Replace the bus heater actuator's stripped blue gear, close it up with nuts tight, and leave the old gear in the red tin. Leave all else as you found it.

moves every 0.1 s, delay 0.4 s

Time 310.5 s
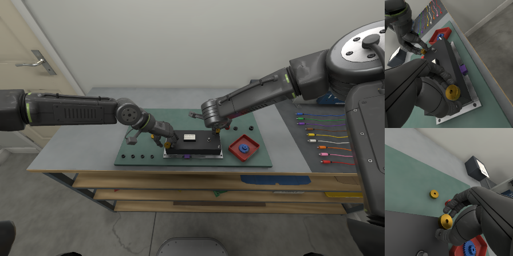C548 R525615351500600499546500589031t514518604i520561605m505561605r492535549l482534545e571526306 L475615334498600501403498477031t513482604i521439605m505438605r492466550l482466545e396538296 E500549

R502500499500437501500m501500500l500500501e529507483 L500497503503435499500l500500501
R502499499500441501500r500500501l500500501e515501490 L501498501502440499500l500500501e531506526
R501498501501449502500l500500501e502494497 L501498500502447500500e539490529
R500498503501456502500l501500502 L500498500501454500500e545476528
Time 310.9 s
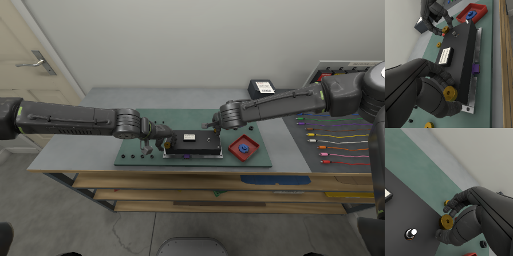C548 R525615351501600500490500600032t513517604i520562605m505562605r492534553l482533547e589535301 L475615333499600498429498430032t513482604i521438605m505438605r492466554l482468548e393543294 E500549

R499498503501455502500 L500499499500454501500l500499501e554462527
R500498501501448501500 L499500499500448501500e572446525
R501499499500440502500 L499499500500440502500e583441519
R501498498500435502500 L498498501500435502500e583451512
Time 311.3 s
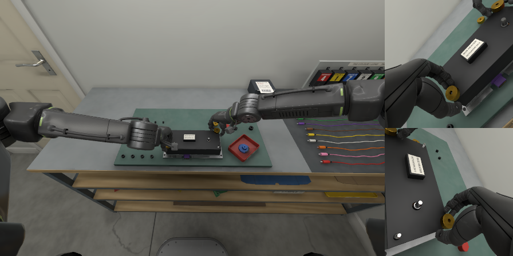C548 R525615351502600499425502566032t513517604i520562605m506562605r492534555l482533548e595536297 L475614334501600500497500400032t513483604i520438605m505438605r492466555l482468549e404544303 E500549

R499498498500437502500 L498497501501437502500e572466505
R497498498500444502500 L498497500501443501500e556478501
R497499498500456501500t500504500i500495500m500494500 L499498499500456501500t500496500i500505500m500505500e541488500
R498499498500472500500 L499498499500471501500e526493499
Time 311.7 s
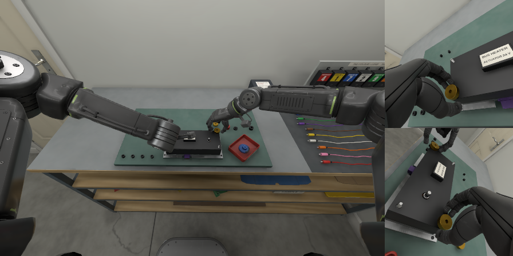C548 R526615352502600500402502521032t513517604i520562605m506562605r492534555l482533550e596547298 L476615333502600499546499411032t513483604i520438605m505438605r492466555l482467550e422531309 E500549

R499499498500485499500t500504500i500495500m500494500 L500498499500485501500t500496500i500505500m500505500
Rt500501500i500495500m500494500 L500499499500494500500t500497500i500505500m500505500
Rt500499500i500495500m500494500 Lt500497500i500505500m500505500
Ri500495500m500499499 Li500501500m500501500
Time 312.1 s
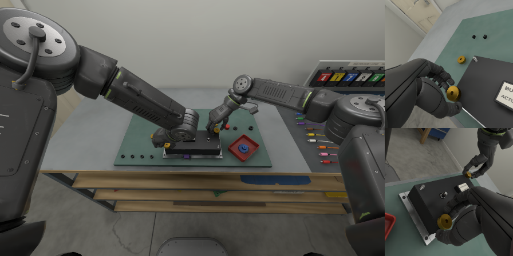C548 R525615351499600500410500457030t513518604i520561605m506561606r492534555l482533550e585554304 L475615334501600501591500459031t513482604i520439605m505439605r492466555l482467550e442522309 E500549

Ri500494500 Lt500501500i500502499m500502499
Rt500506499i499498499m499496498 Lt500495499i500505499m500504499l500500499
Rt500512498i499496498m499493498r500500498l500500498 Lt501489497i499508498m500506497r500500498l500500498
Rt500512498i498495498m499492498 Lt501485496i499509498m500508497
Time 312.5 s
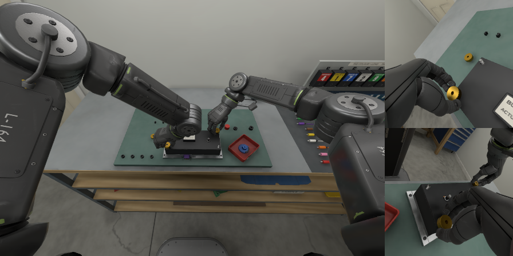C548 R525615351500600500416500445022t513519604i520554606m506554606r492534555l482533550e582555306 L475614334500600501596500471021t513478604i520444606m505445606r492466555l482467550e445521309 E500549

Rt500510498m500493498r500500497 L500499498500503500500r500500497l501500498
Rl500500498 L500499499500509500500i498509497l501500498e501495498
Rt500511497i499493498m500492497r500500498 L500499499500520500500m499508497r500500498
Rt500512497r500500498l501500498 L500499499500533500500r500500498l500500498
Rt500511497r500500498l501501498 L500499499500537500500r500500498l500500498
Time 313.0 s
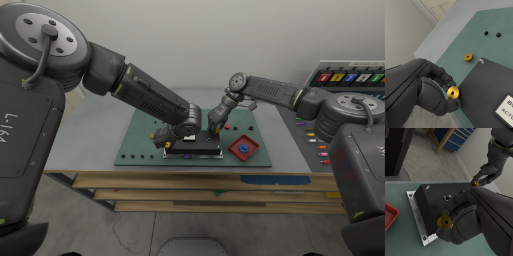C548 R525615351500600500416500445020t513521604i520553605m505553605r492534554l482533548e582555306 L475614334500600501596500471019t513477604i520445606m505446605r492466554l482467549e445521309 E500549

Rt499509498i499495498m500493497r500500498 L500499498500533500500
Rr499500498l500500498 L500499498500525500500m500506498r500500498l500500498e487498498
Rr499500498l500500498 L500499498500520500500e484503500
L501499499500517500500
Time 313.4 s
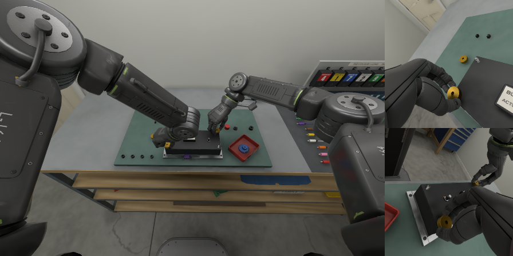C548 R525615351500600500416500445019t513521604i520553605m505553606r492534551l483533546e582554306 L475614334500600501586500448019t514477604i520445605m505447605r492466551l482467546e443518308 E500549

L500499499500517500500t498486496r500499499l500499499
Rt499512497i499494498m499492497r500501499l500501499 L500499499500517500500
Rt499510498i500495499m499493498 L500499499500517500500
L501499498500517500500t497487496r499499499l500499499
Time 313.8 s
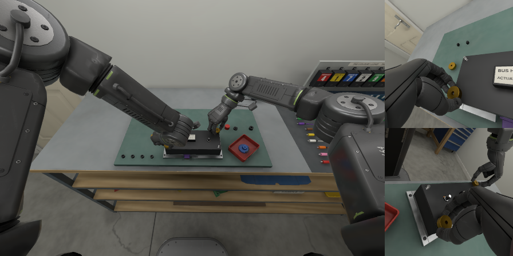C548 R525615351500600500416500445020t513521604i520553605m506553605r492534549l482534544e582555306 L475614334500600500568500427019t515477604i519445605m504447605r492466549l482467544e439517307 E500549

Rr500501499 L501499498500517500500e485503498
Ri499496499m500493497 L501499498500517500500e480508499
L501499499500517500500e476511499
Rt500512497i499495499m500492497r500501500 L501499499500517500500t495487496m501507497r500499499e475513499
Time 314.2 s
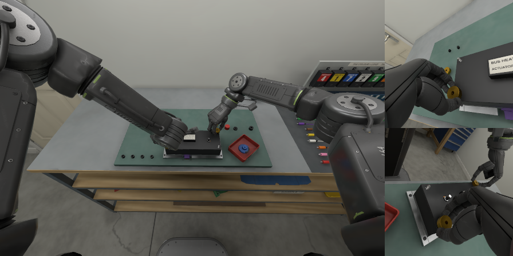C548 R525615351500600500416500445020t513521604i520553605m505553605r492535548l482535543e582555306 L475615334500600500552500415018t515477604i519445605m504447605r492466548l482466543e435517307 E500549

Rt500513496i499494498 L500499499500497500500e504500501
Le513495501
Ri499495498m500492496
hold
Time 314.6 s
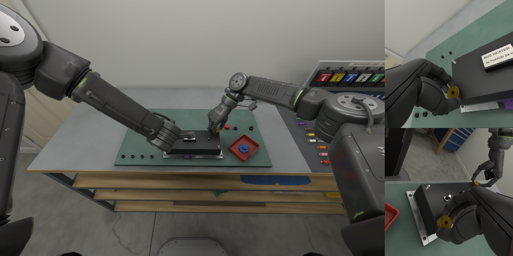C548 R525615351500600500416500445020t513520605i520553605m505553606r492535547l482535543e582554306 L475614334500600500535500406018t515476604i519444606m504446605r491465547l482465543e430518306 E500549

hold
R500499498500507500500t499509498i499496499m499492497
R500499498500515500500m499493497
R500499498500528500500i499497499
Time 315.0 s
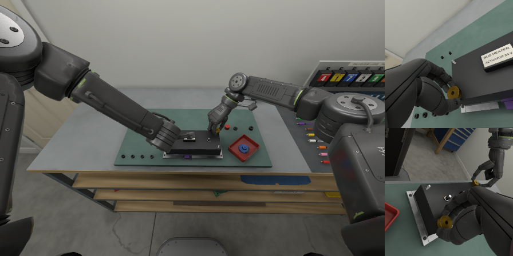C548 R525615351500600500416500445019t513521604i520552605m506553606r492536547l482535543e582555306 L475614334500600500537500407019t513477604i520445605m505446605r491464547l482465542e430518306 E500549

R501499499501539500500t500510498e530492484
R501499499501546500500t501512498i499496499m500492497
R501499499501550501500t502513497m500491497
R500499498500551501500t502514497i499494499m499489496e523477485 Le500500500
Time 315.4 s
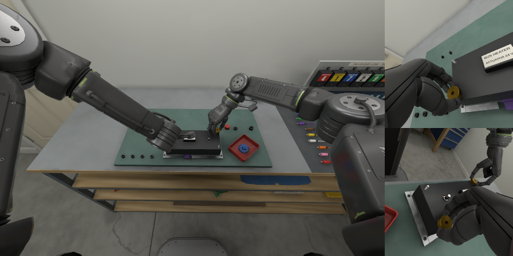C548 R525615351500600500413500451019t512520604i520552605m505553605r492536547l482535543e584554305 L475614334500600500538500407019t513477604i520445605m505446605r491464547l482465542e431518306 E500549

R500499498500551501500i499493498
R500499498500549501500 Lt495487496i499509498
R501499498500548501500e502471495
R500499497500547501500e502492497
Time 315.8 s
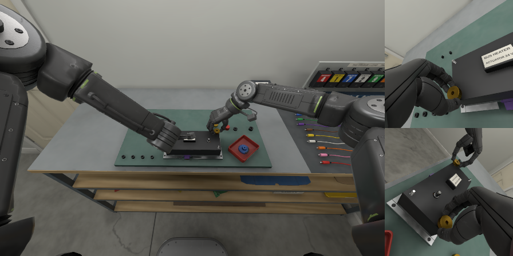C548 R525616351501600500400501497019t511522604i520553605m506554606r492536547l482535543e594552299 L475615334500600500538500407019t513477604i520445605m505446605r491464547l482465542e431518307 E500549

R500499497501549501500
R500499498502551501500
R500499499502552500500
R500499499502552500500 L500499498
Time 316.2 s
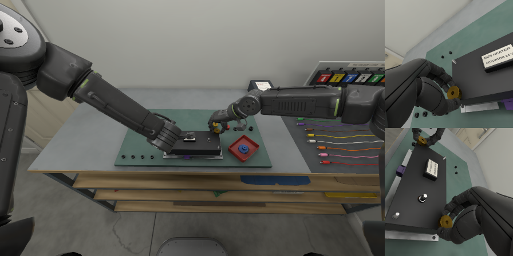C548 R525616351501600499415502553019t512522604i520553605m505554606r492536547l482535543e597540296 L475615334500600500538500407019t513477604i520445606m505446605r491464547l482465542e431518306 E500549

R500499498501551500500t502511497m500487494e477507516
R501499498501551500500e470499519
R500499498501551500500e458485522
R500499497501552499500e450474522
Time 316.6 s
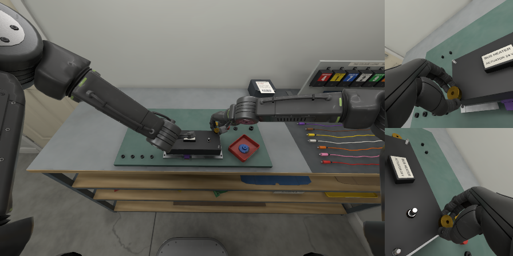C548 R525615351501600499457501590018t512523604i521553605m504555606r492536547l482535543e597543296 L475614334500600500538500407019t513477604i520445606m505446605r491464547l482465542e431517306 E500549

R500499497501552499500e442467520
R500499497500551499500e437465516
R500498497500551499500e435467511
R500498497500551499500e437474507
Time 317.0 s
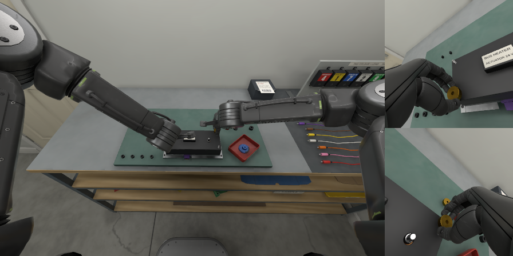C548 R525615351499600499521501598018t513523604i521553605m504554606r492536547l482535543e585541304 L475614334500600500538500407019t512477604i520445606m505446605r491464547l482465542e431517306 E500549

R500498497500552499500e441485505
R500498497500552499500e446491502
R499498497500550499500e448494500
R499498497500538499500e460497499
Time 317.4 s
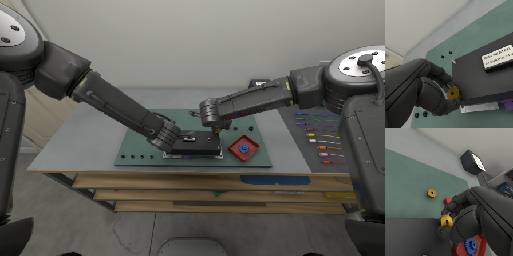C548 R525615351499600500567501574018t513523604i521553605m504554605r492536547l482535543e570532308 L475614334500600500538500407019t512477604i520445606m505446605r491464547l482465542e431517306 E500549

hold
R498498497500509500500
hold
hold
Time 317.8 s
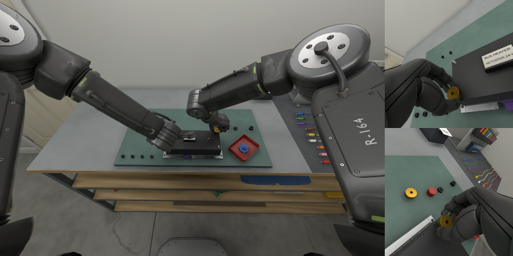C548 R526615351500600500598500518018t513522604i521553605m505554605r492536547l482535543e549526309 L475614334500600500538500407019t512477604i520445606m505446605r491464547l482465542e431517306 E500549

R500499498500500500500 L500499498500500500500
hold
hold
hold
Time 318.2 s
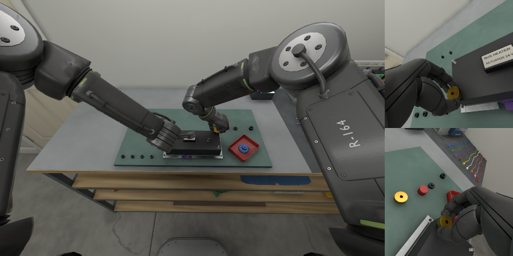C548 R526615351500600500600500506019t512522604i521553605m505554605r492536547l482535543e547526309 L475614334500600500538500407019t512477604i520445606m505446605r491464547l482465542e431517306 E500549

hold
R499499498500498500500t501509498i499496499m500491497 Lt498490497i500506498m500504498
R499499498499494500500t500503499i500499499m500497499 Lt500497500i500502500m500501500
R499499498499480500500t500499500i500501500m500501500 Lt503501500i500499500m500499500
R500499498499465500500t500498500i500501500 L500498499t503502500i499499500m500498500
R500499498500451500500t500498500i500502500m500501499e527489496 L500490499500502500500t502503500i499498500m500498500
R500499497500442500500t500497500i500502500m500502500e548500498 L500482500500503500500t501503500i499498500m500498500
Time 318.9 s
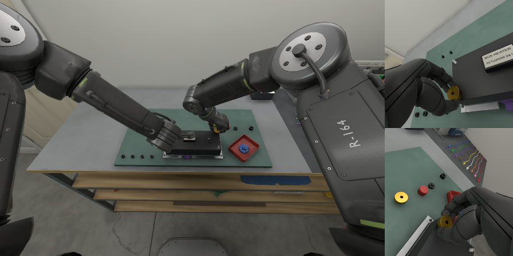C548 R526615352500600501600500507019t512522604i521553605m505554606r492536547l482535543e547526308 L475614334500600500538500408018t509476604i520445606m505446605r491464547l482465542e431517306 E500549

R500499498500438500500t500495500i500507500m500506500r500500501l500500501e559507497 L496477505500508500500t501506500i500493499m500493500r500500501l500500501e479490489
R500499498500436500500t500497500i499506500l500499503e570517495 L490477511500512500500t500504500i500495499r500501503l500501503e465498488
R499500499500435501500r500498505l501498503e576529490 L480484523500517500500r500502506l500502505e447514487
R499500498500436501500r500499503l500499504e579540484 L470492532500520500500r500500504l500501503e437529485
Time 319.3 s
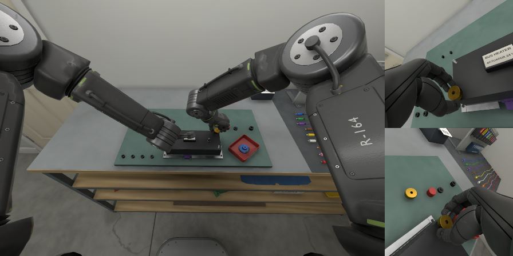C548 R526615352500600500592500539023t512520604i521555605m505556605r492536547l482535543e551523308 L475614334500600500537500407023t512479604i520442606m505444605r491464547l482465542e431517306 E500549

R500499499501443501500r500497504e567536481 L462498540501522500500r500500502e434539482
R502498500502452501500t501504500i500497500m501497500r500499505l500500504 L459503542501523500500r500500502l501500501e440543480
R502499500502467500500t501505500i500495500m501495500 L464510537501523500500e452544482
R501500499501481500500i500495500m500495500 L471519528501523500500e465543486
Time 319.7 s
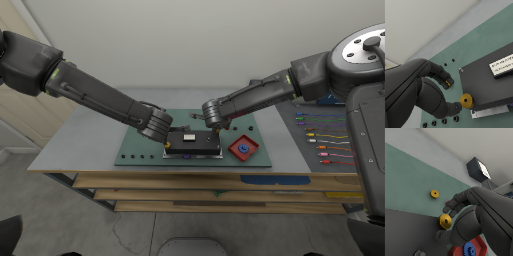C548 R525615352500600499542501591032t512516604i520561605m505561605r492535549l482534545e572527306 L472607338500600500526500403033t512483604i520437605m505438606r492465550l482466545e420516302 E500549

R501500499500491500500t500504500i500494500m500494500 L481530518501521499500r500500502l500500501e479541493
Rt500503500i500494500m500494500 L490536510501519499500i500501500l500500501e487538497
Rt500499500i500494500m500499500 L496534504501515500500l500500501e491533498
Rt500503499i499498499m500498498 L499527500501511500500l500500501
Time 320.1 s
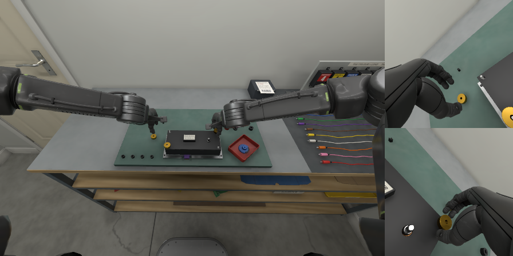C548 R525615352500600500485500599027t512519604i520559605m505559606r492533555l482533549e590535300 L460607351500600499500499400034t512484604i520437605m505437606r492466553l482467547e400529297 E500549

Rt501510497i499496498m500496497r500500498l500500498 L501516498r500501501l500500501
Rt501516496i498494497m500493497 L501507498500503500500
Rt500510498i499495499m500495499r500500497l501500498
Ri499495499l501501498
